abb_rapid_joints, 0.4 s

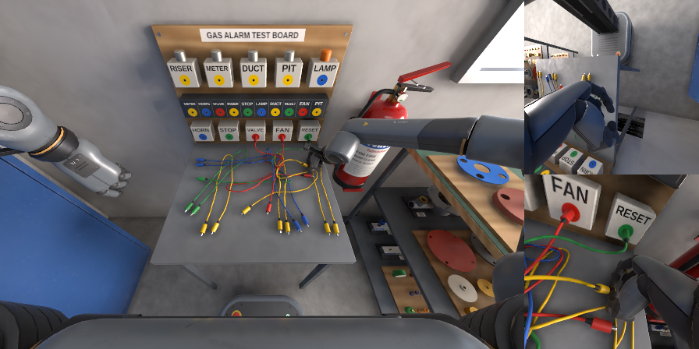R joints 83 69 -100 95 -113 38 -98, 606 -190 759, 0 26 -97, 95 -29 -8, 0, tips 17 39 107, 25 63 106, 6 44 75, -13 40 67. L joints 89 126 -90 125 -69 70 57, 405 372 945, 62 31 -72, 44 63 64, 6, tips 17 -30 107, 25 -62 109, 6 -44 75, -13 -40 67. Torso joints 530. Base. Head 0 50. Camera 124 0 1281, 65 0 -76, 0 -100 0
T_ROB_R: MoveAbsJ [83.4,69.3,-100.3,94.6,-113.5,38.5,-98.2], vmax, fine, tool0;
T_ROB_R: g_MoveTo 0.0;
T_ROB_R: Set_thumb [17.5,39.5,107.3];
T_ROB_R: Set_index [25.5,63.0,106.2];
T_ROB_R: Set_middle [5.6,43.8,74.8];
T_ROB_R: Set_ring [-13.1,40.1,66.7];
T_ROB_L: MoveAbsJ [89.2,126.2,-90.2,125.2,-69.5,69.6,57.3], vmax, fine, tool0;
T_ROB_L: g_MoveTo 6.4;
T_ROB_L: Set_thumb [17.3,-30.0,107.3];
T_ROB_L: Set_index [25.3,-62.3,108.9];
T_ROB_L: Set_middle [5.6,-43.6,74.9];
T_ROB_L: Set_ring [-13.1,-40.1,66.9];
Set_torso [530.3];
Set_base [0.0,0.0,0.0];
Set_head [-0.1,49.8];

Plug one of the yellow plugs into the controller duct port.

T_ROB_R: MoveAbsJ [82.6,68.3,-100.7,93.4,-112.4,38.0,-99.4], vmax, fine, tool0;
T_ROB_R: g_MoveTo 0.1;
T_ROB_R: Set_thumb [17.0,42.6,107.8];
T_ROB_R: Set_index [25.4,65.4,109.2];
T_ROB_R: Set_middle [5.6,43.8,74.9];
T_ROB_R: Set_ring [-13.4,40.5,66.8];
T_ROB_L: MoveAbsJ [89.1,125.6,-90.1,124.8,-69.5,69.7,57.4], vmax, fine, tool0;
T_ROB_L: Set_thumb [17.9,-29.4,107.5];
T_ROB_L: Set_index [25.4,-62.2,108.9];
T_ROB_L: Set_middle [5.6,-43.5,74.3];
T_ROB_L: Set_ring [-13.2,-39.9,66.3];
Set_base [0.2,0.0,0.0];
